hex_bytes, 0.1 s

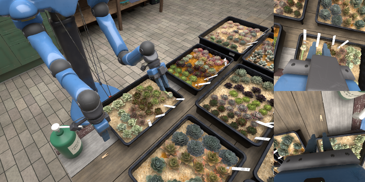R -164 663 339, 8 99 -9, -62 12 77, 23. L 126 648 608, 41 79 -46, -74 0 -67, 24. Camera 839, -2 74 67, 100 3 0

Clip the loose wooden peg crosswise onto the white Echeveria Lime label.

7FF80A86A800800800C067C47FE852800800800BEA
